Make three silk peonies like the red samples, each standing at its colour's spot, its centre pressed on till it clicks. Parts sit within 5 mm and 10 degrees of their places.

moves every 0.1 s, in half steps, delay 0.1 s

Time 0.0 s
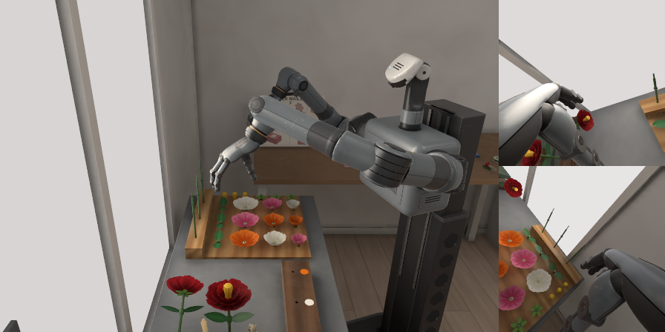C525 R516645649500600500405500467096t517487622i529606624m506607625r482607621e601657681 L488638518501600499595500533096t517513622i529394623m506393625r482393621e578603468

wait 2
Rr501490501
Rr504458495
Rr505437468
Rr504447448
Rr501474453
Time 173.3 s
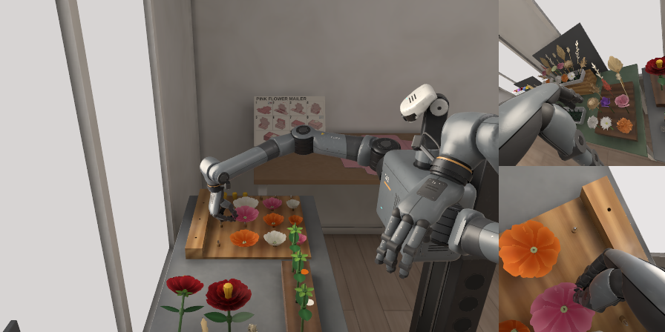C525 R483711589568568528437573474000t517539624i524553625m506552625r487541560e549641607 L568612399500600500580500560096t517513622i529394623m506393625r482393621e649626403

hold
hold
R504492491
R510482478
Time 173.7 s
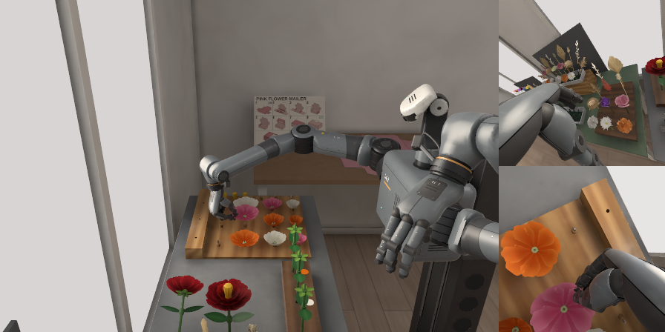C525 R483710589568568528437573474000t517539624i524553625m506552625r487541560e549641607 L568612399500600500580500560096t517513622i529394623m506393625r482393621e649626403

R519464460500504500500
R527450444500508500500
R531440431499516502500e507458508
R534436425497522501500
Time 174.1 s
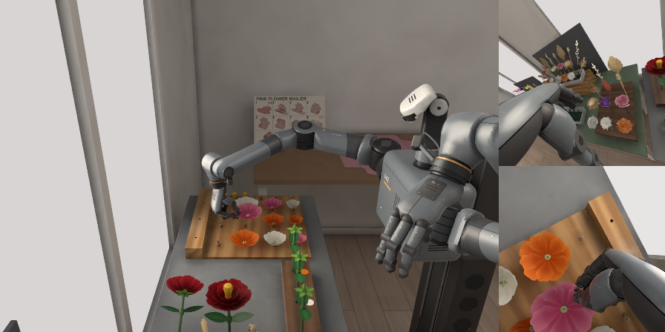C525 R487703581569568526436573476000t517539624i524553625m506552625r487541560e550637609 L568612399500600500580500560096t517513622i529394623m506393625r482393621e649626403

R535432423497526501500
R536434426498528499500
R535432423498530499500
R535432423496530500500
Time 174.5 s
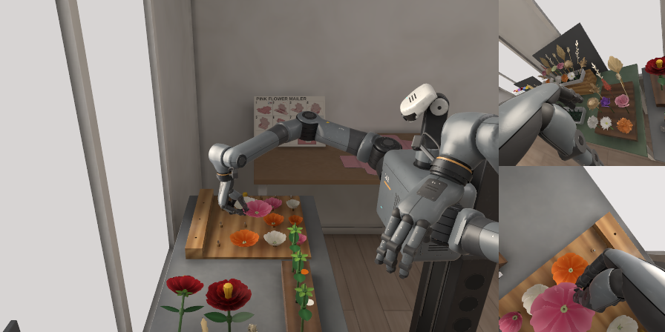C525 R495689564571569512432572487000t517539624i524553625m506552625r487541560e553628611 L568612399500600500580500560096t517513622i529394623m506393625r482393621e649626403

R536432424496530500500
R536434426498530499500e507462490
R535434423498530499500e505460485
R536438420497530501500
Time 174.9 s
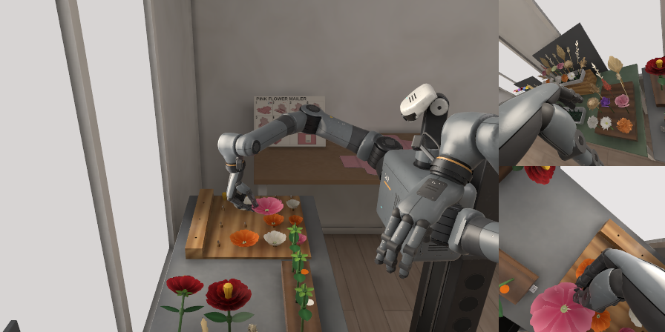C525 R504673545571570493430572504000t517539624i524553625m506552625r487541560e554619609 L568612399500600500580500560096t517513622i529394623m506393625r482393621e649626403

R539446419497528501500
R542452413497530501500
R543464410496530500500
R544474408496530500500e499472471
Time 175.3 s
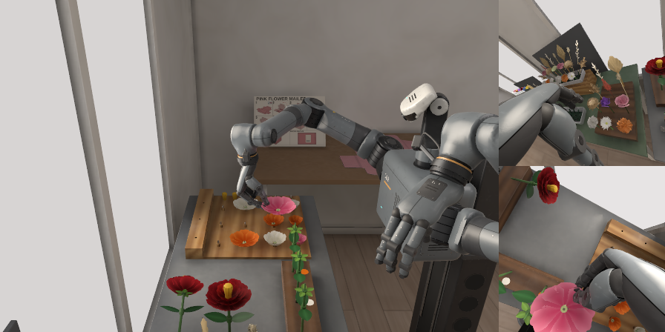C525 R511663529568570478431571516000t517539624i524553625m506552625r487541560e555615606 L568612399500600500580500560096t517513622i529394623m506393625r482393621e649626403

R545486406498530499500
R545494406498530499500
R546498404497530501500
R544496404497530501500
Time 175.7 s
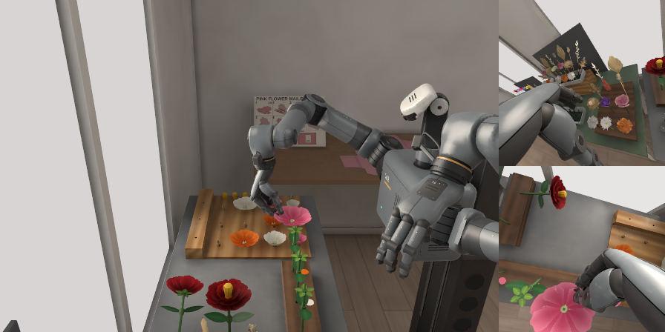C525 R522660505560570461437571531000t517539624i524553625m506552625r487541560e553609596 L568612399500600500580500560096t517513622i529394623m506393625r482393621e649626403

R546496404497530501500e497476445
R546496404497528501500e500474440
R543498410497522501500e500480440
R539498419497516501500e500486440
